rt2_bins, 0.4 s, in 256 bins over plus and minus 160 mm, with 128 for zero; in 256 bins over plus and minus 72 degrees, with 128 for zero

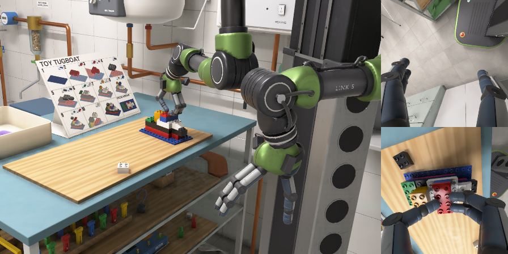R 138 -532 100, 0 -2 -100, -50 87 -2, 15, tips 0 -16 128, 12 16 129, -12 16 130. L 148 224 139, 28 0 -96, -96 0 -28, 126, tips 0 75 145, 12 -74 147, -12 -74 147. Base. Camera 470 819 529, -28 -90 -32, -96 28 5

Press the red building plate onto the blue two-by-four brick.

0 128 127 137 128 128 128 221 128 119 131 128 135 130 128 136 130 128 127 128 128 128 128 0 128 128 128 128 128 128 128 128 128 128 128 128
